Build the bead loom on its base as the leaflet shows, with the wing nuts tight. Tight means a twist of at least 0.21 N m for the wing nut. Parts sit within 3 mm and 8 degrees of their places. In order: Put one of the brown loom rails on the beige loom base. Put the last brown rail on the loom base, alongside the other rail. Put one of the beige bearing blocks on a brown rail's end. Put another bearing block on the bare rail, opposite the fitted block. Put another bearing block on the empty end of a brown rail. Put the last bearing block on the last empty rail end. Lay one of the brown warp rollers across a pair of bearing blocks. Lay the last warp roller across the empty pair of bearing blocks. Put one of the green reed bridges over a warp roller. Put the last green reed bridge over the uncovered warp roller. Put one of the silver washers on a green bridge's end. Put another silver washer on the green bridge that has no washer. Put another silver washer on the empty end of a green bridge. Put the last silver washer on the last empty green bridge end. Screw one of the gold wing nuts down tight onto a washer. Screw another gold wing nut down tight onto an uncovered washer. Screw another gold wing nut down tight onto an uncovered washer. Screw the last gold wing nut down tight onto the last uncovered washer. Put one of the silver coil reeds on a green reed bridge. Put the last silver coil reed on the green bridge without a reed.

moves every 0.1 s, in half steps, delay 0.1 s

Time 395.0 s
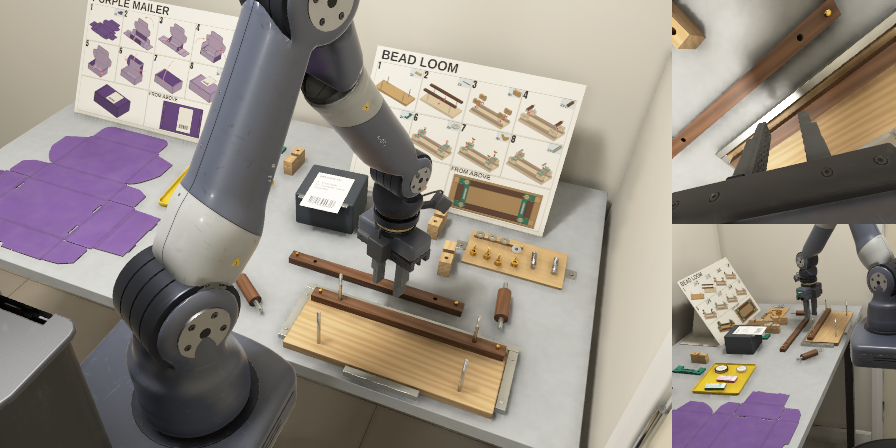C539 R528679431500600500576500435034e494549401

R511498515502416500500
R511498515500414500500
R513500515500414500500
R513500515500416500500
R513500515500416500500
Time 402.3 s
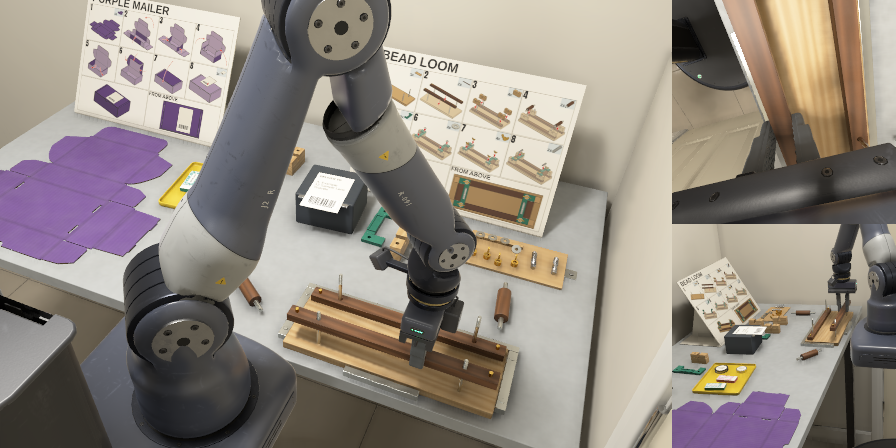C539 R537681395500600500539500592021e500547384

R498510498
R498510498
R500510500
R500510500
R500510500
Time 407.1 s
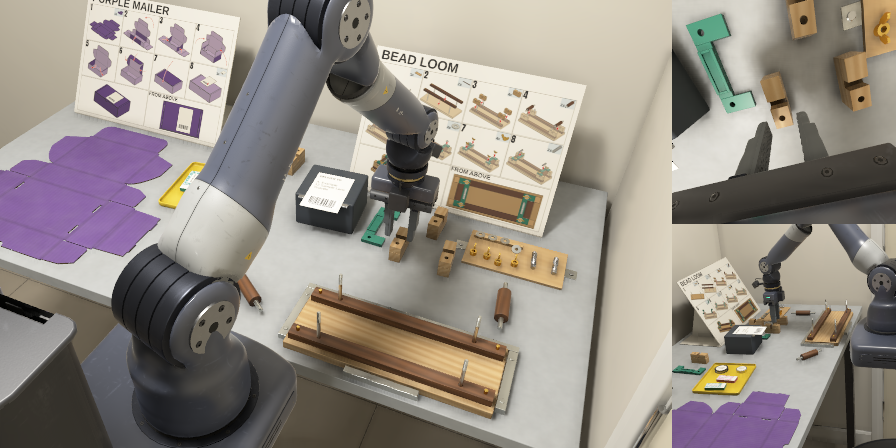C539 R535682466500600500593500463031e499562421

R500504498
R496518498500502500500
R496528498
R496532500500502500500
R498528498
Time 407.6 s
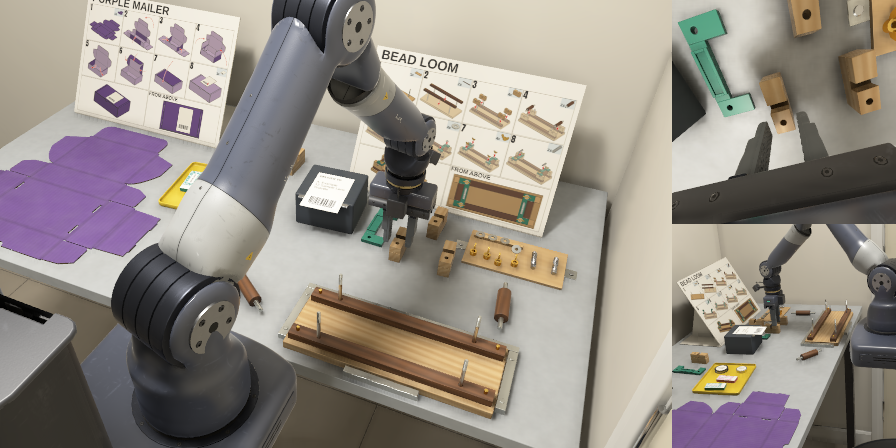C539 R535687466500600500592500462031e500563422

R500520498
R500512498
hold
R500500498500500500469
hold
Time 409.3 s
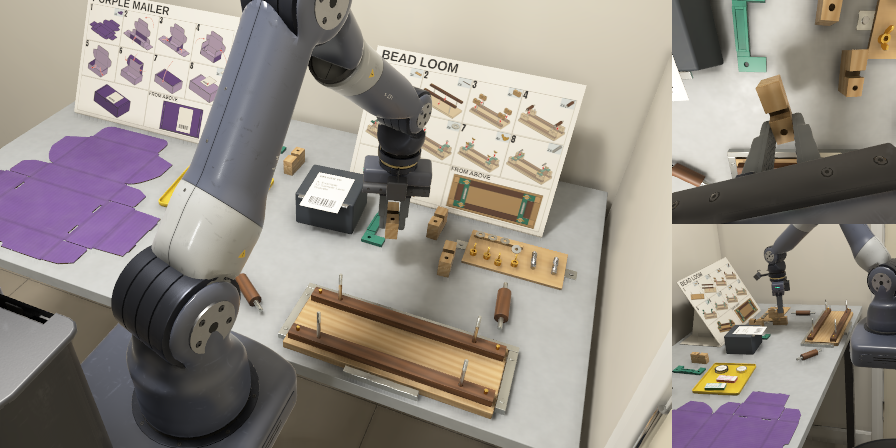C539 R529669458500600500600500498022e491551411

R426468396498418502500
R424484392498416502500
R424494392500420500500
R426498396500428500500
R435502407498438502500
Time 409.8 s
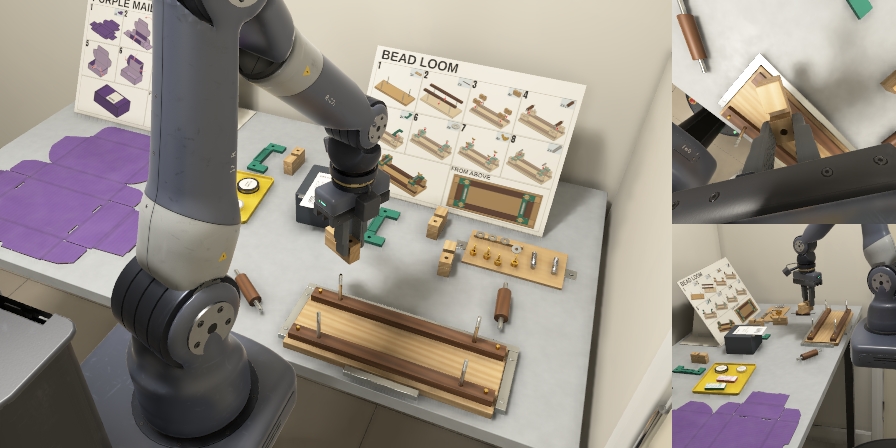C539 R509661431500600501573499568022e473539388

R447510424498452502500
R461518445498466500500
R477526468498478500500
R491524487500488500500
R498514496
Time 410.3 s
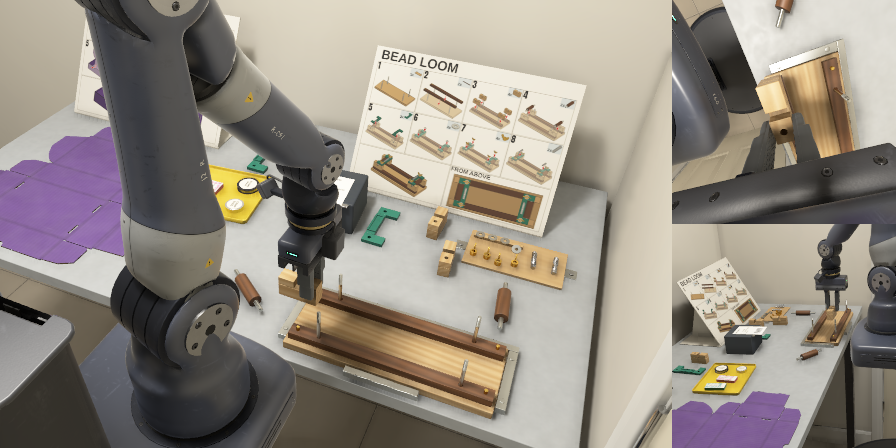C539 R496665413500600500540500592022e465536377

hold
hold
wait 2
R502500500
R502500502
hold
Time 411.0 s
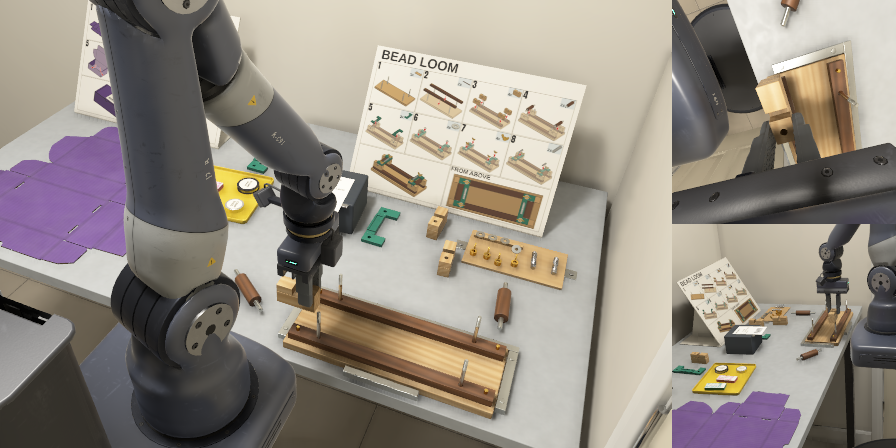C539 R496667412500600500538500592022e466537378

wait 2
R502500498
R506502497
R510502495
R512502495500502500500
R510502495
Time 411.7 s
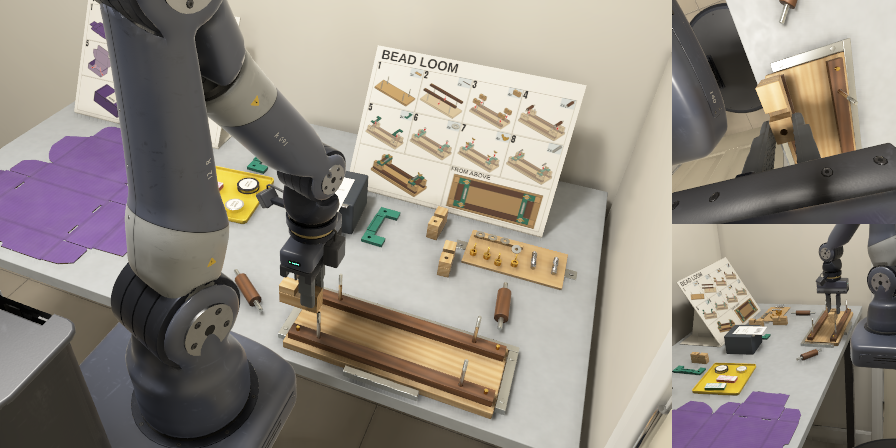C539 R497667412500600500538500592022e467537379

R510504495
R510504495
R506506497
R502508500
R500510500
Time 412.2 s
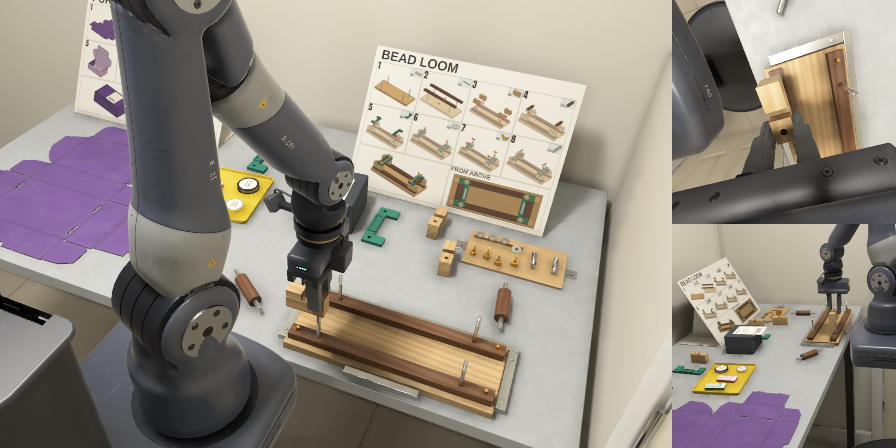C539 R499668411500600500539500592022e469537380

R500512500
R502512500
R500510500
R500510498
R500510498
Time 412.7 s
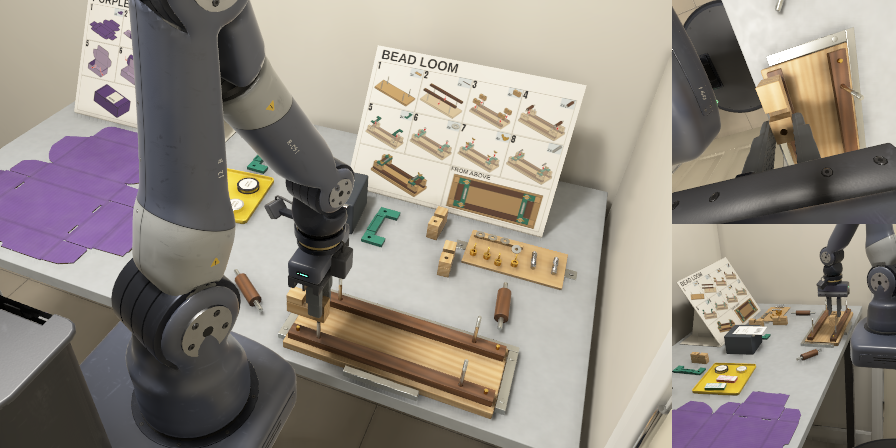C539 R499671411500600500539500592022e472538383

R500510500
R500510500
R500512500
R502512500
R502510500
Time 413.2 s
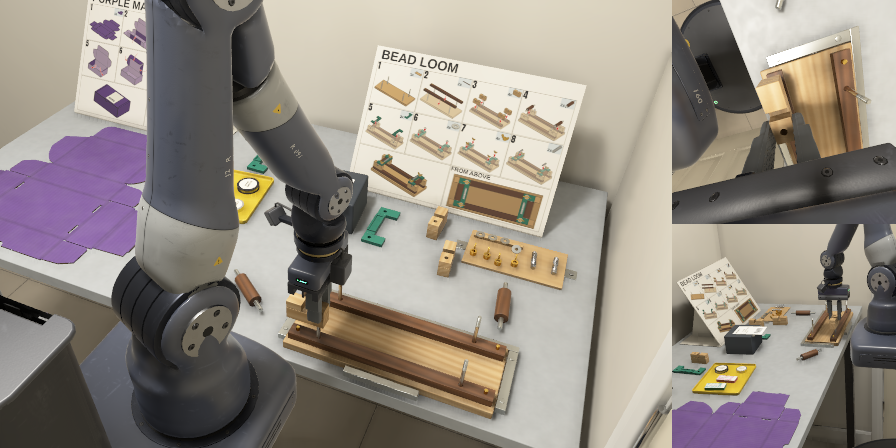C539 R499675411500600500539500592022e475539387

R500510500
R500510500
R500510500
R500510498
R500510500
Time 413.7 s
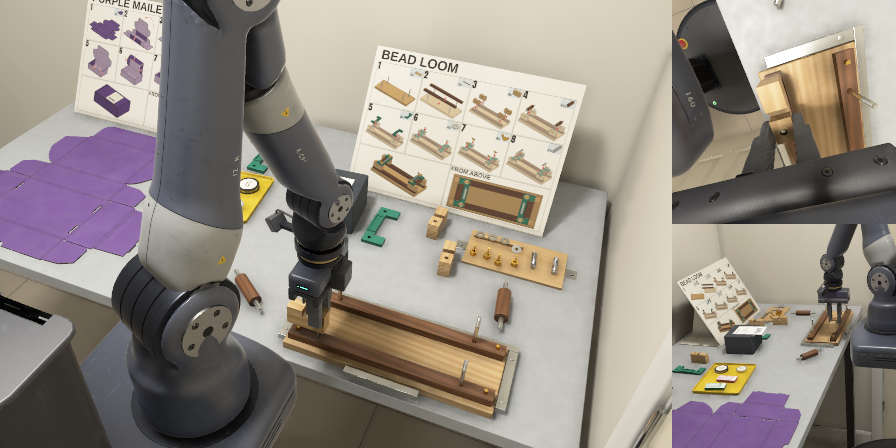C539 R499678411500600500539500592022e478540390

R500512500
R500512500
R500510500
R500510498
R500510500
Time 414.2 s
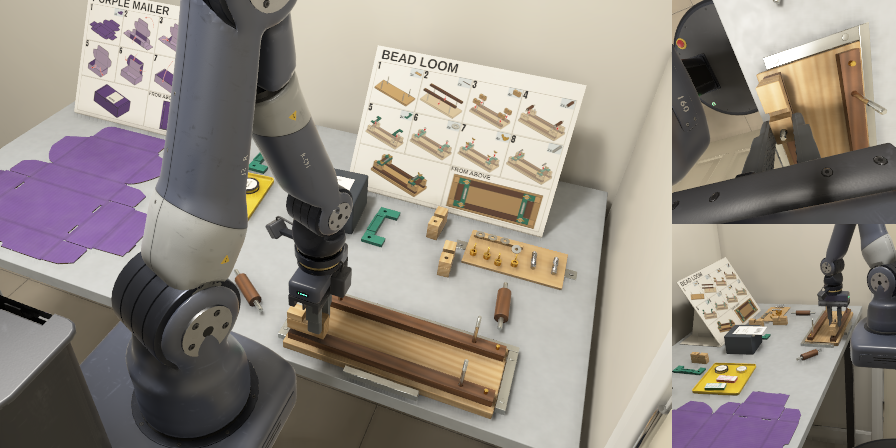C539 R499681411500600500539500592022e481541393

R500510500
R500510500
R500512500
hold
R500500500
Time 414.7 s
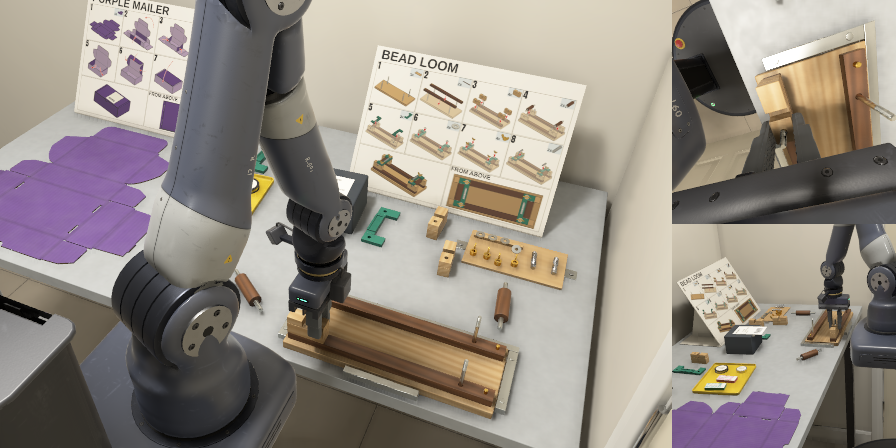C539 R499683411500600500539500592022e484543396

hold
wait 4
R502500500500500500510
hold
hold
hold
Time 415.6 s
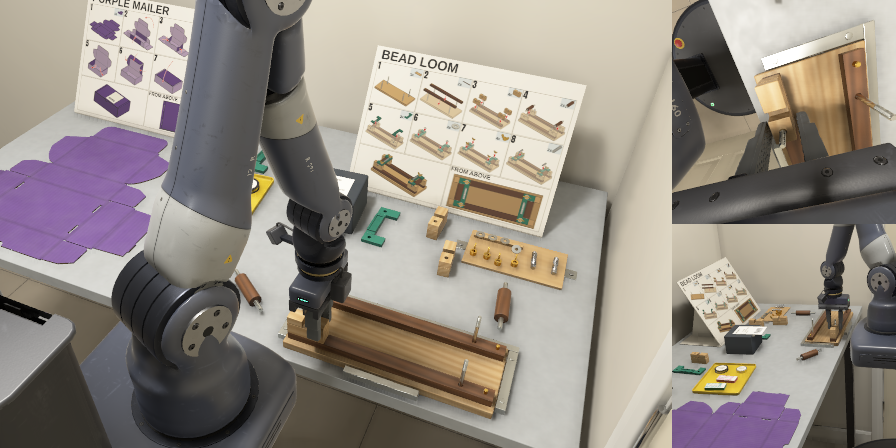C539 R499683411500600500539500592032e484543396

R500492498500500502500
R498470498
R498446504502502504500
R498430518502506504500
R496432541502512504500
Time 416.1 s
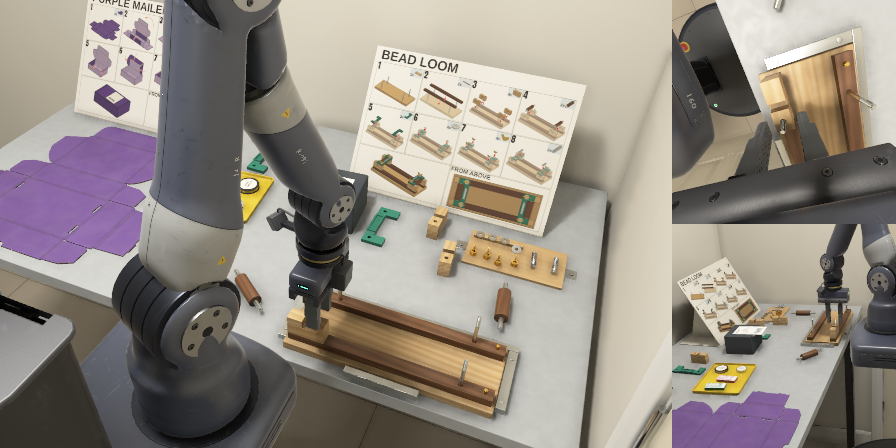C539 R499675412498600501540500591032e478540389

R489462581502520504500
R488490616500530504500
R486500630501536506500
R486500632504540504500
R486502630504544504500
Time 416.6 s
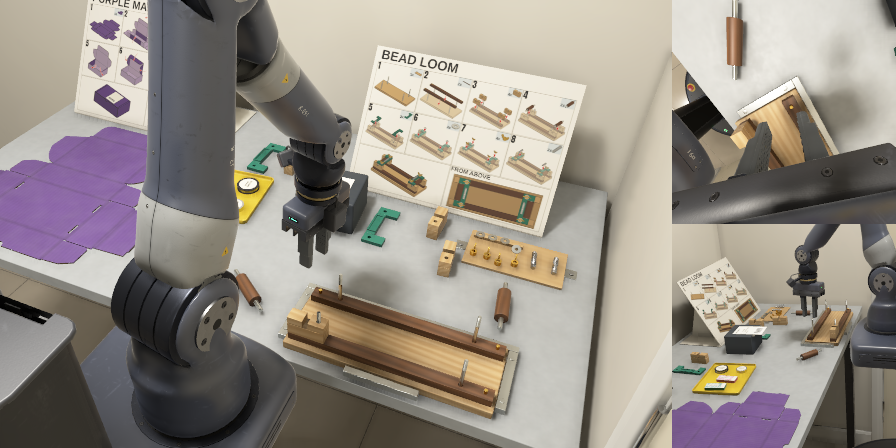C539 R496668439495600503562500578032e473540393

R486502630504546504500
R486502632504548504500
R486500632506550501500
R486500632506550501500
R488502630506550501500
